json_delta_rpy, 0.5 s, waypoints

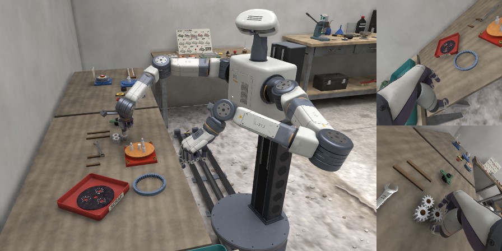R 622 -299 27, 0 0 -100, -10 -100 0, 32, tips 15 14 124, 15 79 125, 6 44 74, -10 40 66, -21 39 60. L 495 276 163, 0 -1 -100, -98 18 0, 32, tips 15 -15 124, 15 -79 125, 6 -43 74, -10 -41 66, -21 -39 60. Base. Camera 835 1022 705, -36 -83 -44, -92 40 -1

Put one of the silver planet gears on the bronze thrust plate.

{"right": {"position": {"x": -0.1, "y": -0.1, "z": -3.6}, "rotation": {"roll": 0.0, "pitch": -0.1, "yaw": 0.0}, "grip": 0.27, "thumb": {"thumb_x": 0.0, "thumb_y": 7.0, "thumb_z": 0.0}, "index": {"index_x": 0.0, "index_y": -6.0, "index_z": 0.0}, "middle": {"middle_x": 0.0, "middle_y": 0.3, "middle_z": 0.0}, "ring": {"ring_x": -0.1, "ring_y": 0.3, "ring_z": -0.2}, "little": {"little_x": 0.7, "little_y": -0.1, "little_z": -0.6}}, "left": {"position": {"x": -0.1, "y": 0.2, "z": -0.2}, "rotation": {"roll": -0.1, "pitch": -0.1, "yaw": -0.1}, "thumb": {"thumb_x": -0.1, "thumb_y": -0.1, "thumb_z": 0.0}, "index": {"index_x": 0.0, "index_y": -0.2, "index_z": 0.0}, "middle": {"middle_x": 0.0, "middle_y": 0.0, "middle_z": -0.8}, "little": {"little_x": 0.3, "little_y": 0.0, "little_z": 0.1}}}
